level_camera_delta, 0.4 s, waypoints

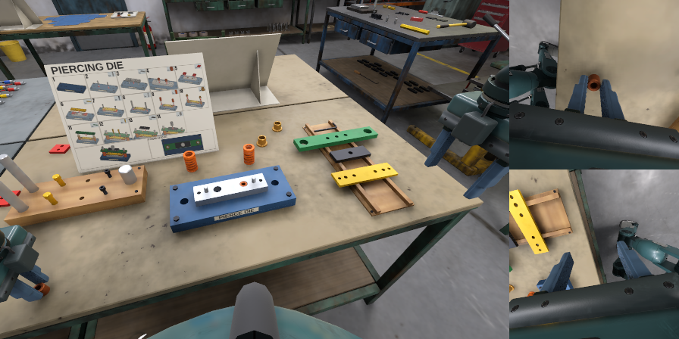R 331 269 276, 0 100 -1, 27 -1 -96, 68. L -411 458 166, 0 100 0, -26 1 96, 21. Base. Head 0 43. Camera 482, 0 68 73, 100 0 0

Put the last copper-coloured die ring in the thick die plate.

R500500500 L502489502500500500480 B500500500
